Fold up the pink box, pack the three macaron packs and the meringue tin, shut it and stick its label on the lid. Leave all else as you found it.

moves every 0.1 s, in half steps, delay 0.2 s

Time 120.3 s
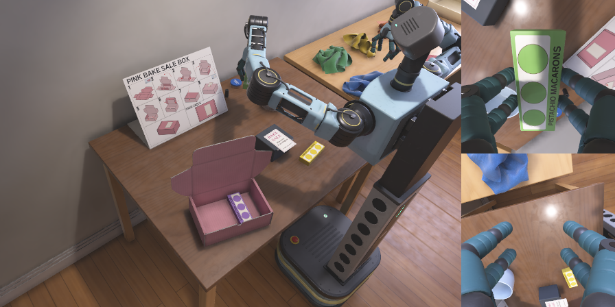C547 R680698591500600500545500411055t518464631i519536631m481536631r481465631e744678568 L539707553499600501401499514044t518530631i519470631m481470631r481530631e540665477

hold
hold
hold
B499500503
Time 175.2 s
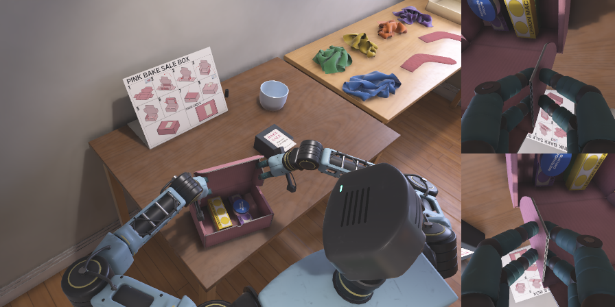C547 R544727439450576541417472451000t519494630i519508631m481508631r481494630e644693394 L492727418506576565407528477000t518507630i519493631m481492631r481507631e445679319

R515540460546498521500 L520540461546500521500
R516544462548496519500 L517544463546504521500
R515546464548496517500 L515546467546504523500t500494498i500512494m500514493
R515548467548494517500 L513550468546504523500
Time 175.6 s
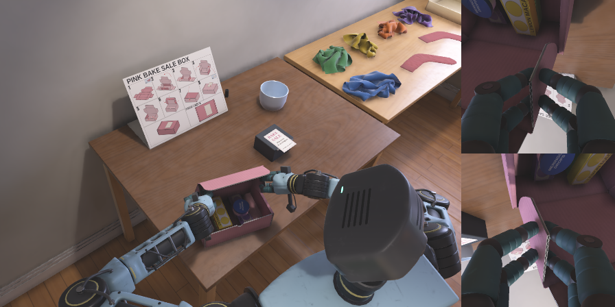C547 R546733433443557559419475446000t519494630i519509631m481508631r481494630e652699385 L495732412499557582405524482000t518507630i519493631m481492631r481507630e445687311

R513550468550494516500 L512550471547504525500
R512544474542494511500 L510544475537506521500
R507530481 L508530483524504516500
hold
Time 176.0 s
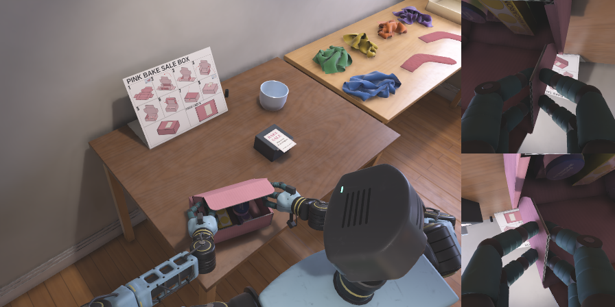C547 R548739429438535570423484439000t519494630i519509631m481508631r481493630e656707374 L496739407495535594402516489000t518507630i519493631m481492631r481507630e448697304

hold
L502502499
hold
Rt500507497i500486493 Lt500495499i500509496m500510495r500491496
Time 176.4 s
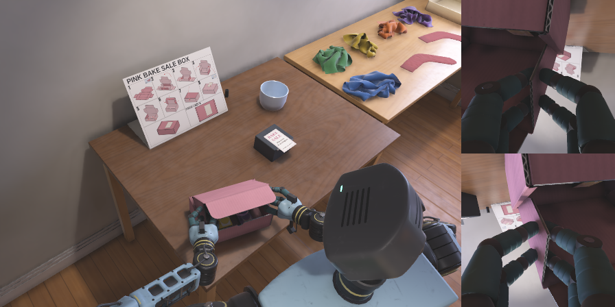C547 R548741427437530571423486437000t519494630i519509631m481508630r481493630e656708372 L497741406495530595401513490000t518508630i519493631m481492631r481507631e449699303

Lt500498500i500503499m500504499r500497499
L502500499500502500500t500501500i500499500m500499500r500501500
L501500497t500503500i500497500m500497500r500503500
L501500494500504500500t500505500i500495500m500495500r500505500
L504502476t500518500i500482500m500482500r500518500
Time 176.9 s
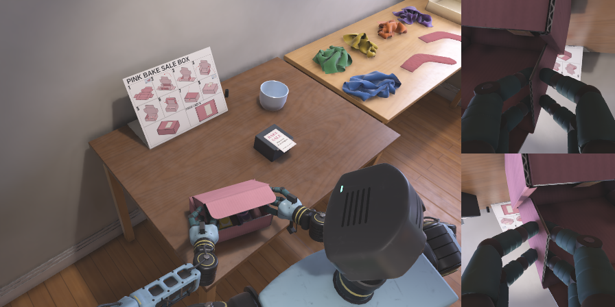C547 R548741427437530571423486438000t519494630i519509631m481508630r481493630e656708372 L497741406496530595401514491002t518509631i519491631m481491631r481510631e449699302

L507502455t500533499i500472500m500472500r500533499e492490479
L510502437501500502500t500533498i500474500m500473500r500529499
L506500430498500501500t500517499i500482499m500482499r500517499
L483494432486500497500t500503500
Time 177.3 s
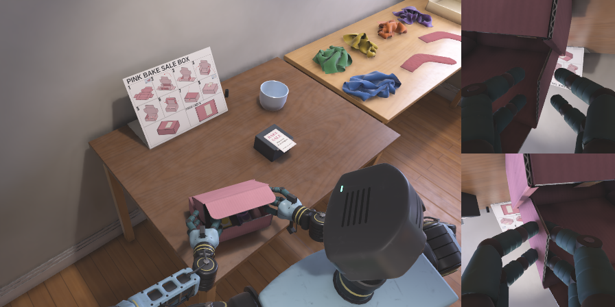C547 R548741427437530571423487437000t519494630i519509631m481508630r481493630e656708372 L498741400497530595401514492053t518538631i519469632m481469632r481535631e447697299

Ri501485492m501487494r501510496 L456484438471498492500t500496501
L434470447459496488500
L426456457452488483500
L437444476451466472500
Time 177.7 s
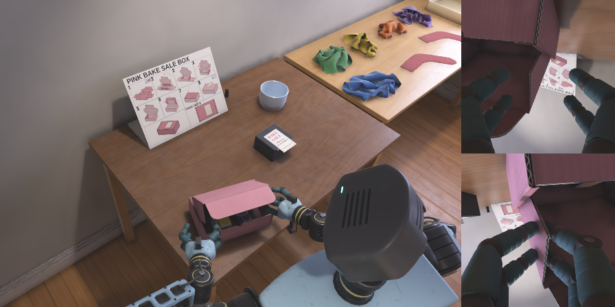C547 R548741427437530571423487437000t519494630i519508631m481508631r481493630e656708372 L493740390497542591402516490064t518541631i519460631m481460631r481540631e443688290

L454434491450440463500
L471428502449422457500
L481426507446414456500e501500606
L491426513446410456500e510500631
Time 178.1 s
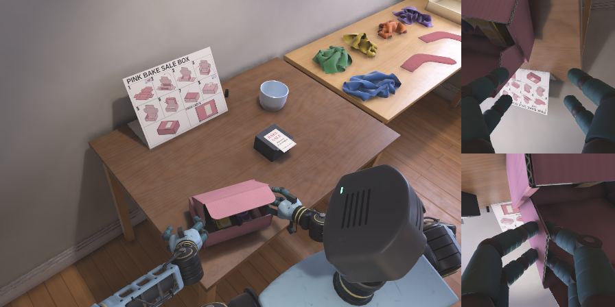C547 R548741427437530571423487437000t519494630i519508631m481508631r481493630e656708372 L483730387485567573413526458064t518540631i519460631m481460631r481540631e440680292

L503428519447410458500e521498645
Rr501509497 L520432532447410458500
L539436544447410458500e553486663
L560442554446410456500e567460661
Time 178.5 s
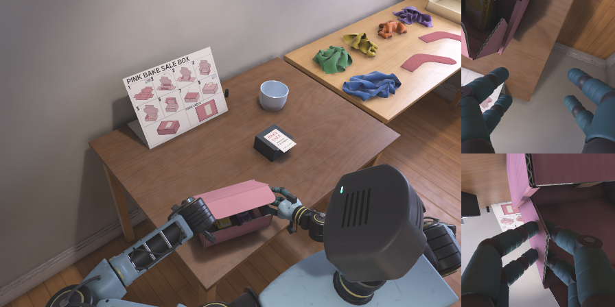C547 R548741427437530571423487437000t519494630i519508631m481508631r481493630e656708372 L481720390475589538453524415064t518540631i519460631m481460631r481540631e443680313

L576450561447410458500e574434647
L586462561452416462500e580426627
L592474563460426466500e582432607
Re499500506 L601492562472444475500e587456589
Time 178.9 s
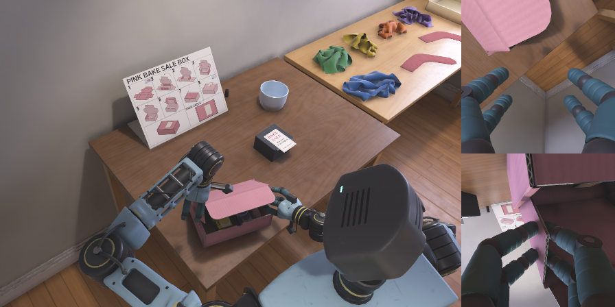C547 R548741427437530571423487437000t518494630i519508631m481508631r481494630e656708372 L493712398489599498505499400064t518540631i519460631m481460631r481540631e455672338

L610508561482462483500e592480579
L617520558488476489500
L621532553492484491500
L611538548496486493500
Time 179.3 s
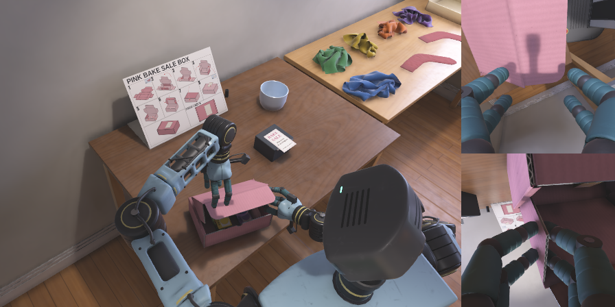C547 R548741427437530571423487437000t518494630i519508631m481509631r481494630e656709372 L511712408503598482531481407064t518540631i519460631m481460631r481540631e471666352

L593540538498490494500
L561540525503494498500
L532540513506498498500
Rm501486493r501508497 L512540504508500502500
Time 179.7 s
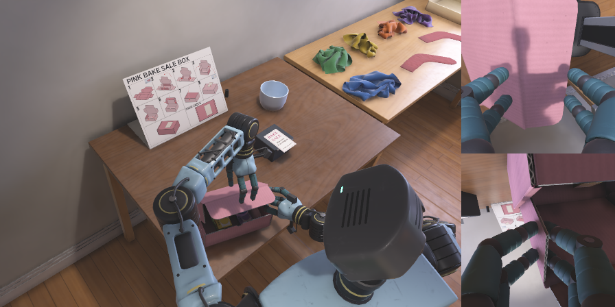C547 R548741428437530571423487437000t518494630i519508631m481509631r481494630e656709372 L527718415507597479537478410064t518540631i519460631m481460631r481540631e486669359

L502538499508500502500
Ri501485492m501485492 L501528497
hold
hold
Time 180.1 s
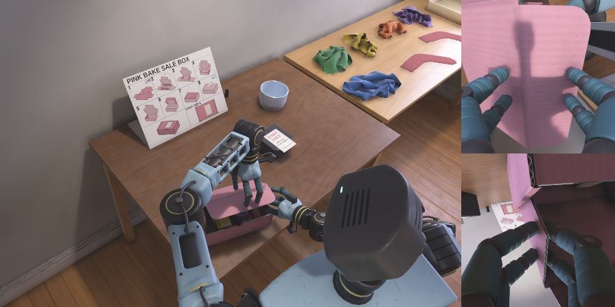C547 R548741427437530571423487437000t518494630i519508631m481509631r481494630e656708372 L529724416506598482537481409064t518540631i519460631m481460631r481540631e487672359

L499502498502500499500
hold
hold
R498500497t500503499i500492497m500493497r500504499
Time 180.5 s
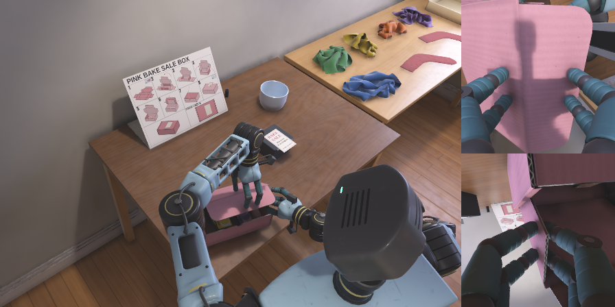C547 R548741427437530571423487437000t518494630i519508631m481509631r481494630e656709372 L529725416507598483537482409064t518540631i519460631m481460631r481540631e486672359

R498500494t500501500i500501500m500500501r500499500
R499500491t500498500i500502500m500502500r500498500 Lt501499500
R501500487501498502500t500496500i500504500m500504500r500496500 L498498497t501499501
R512500471t500492500i500507499m500507499r500492500
R526498455t500491500i500506500r500491500
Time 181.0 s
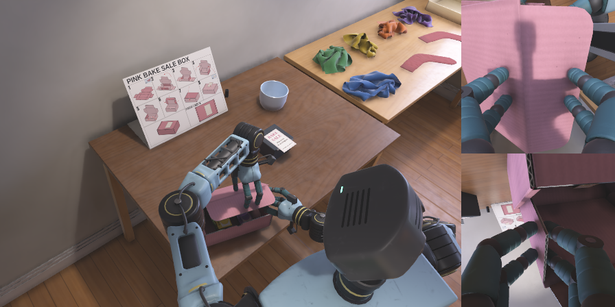C547 R549742427437530571423487437003t518491631i519511631m481511631r481491631e657709372 L529725416507598483537482409064t519540631i519460631m481460631r481540631e486672359

R536498444t500493500i500504500m500504500r500494500
R544498446497500499500t500497500m500501500 Lt499500500
R560492467486500492500t500501500
R575484491473500484500
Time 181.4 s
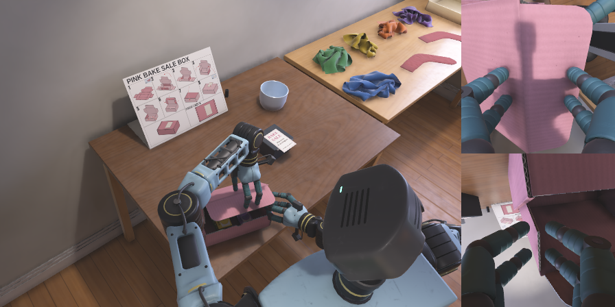C547 R554742419436530571424487437017t518482631i519516631m481516631r481484631e662706368 L529725415507598483537482409064t519540632i519460631m481460631r481540631e486672359

R577480513460500478500
R567482527450498477500 Lt500500499
R539490535437492483500
R510498539428488491500
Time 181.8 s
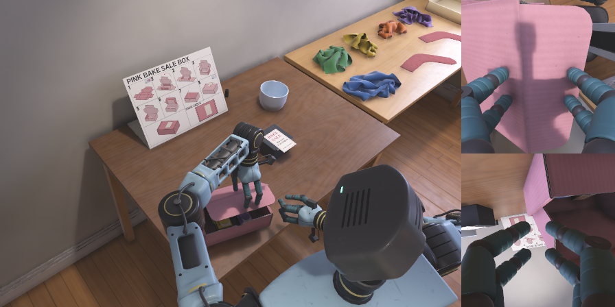C547 R566740419440549563422482440015t518484631i519516631m481516631r481484631e671690371 L529725416507598483537482409064t518540631i519460631m481460631r481540631e486672359

R483504541422484500500
R467508542419484504500
R457510541418482505500
R454512539416482506500
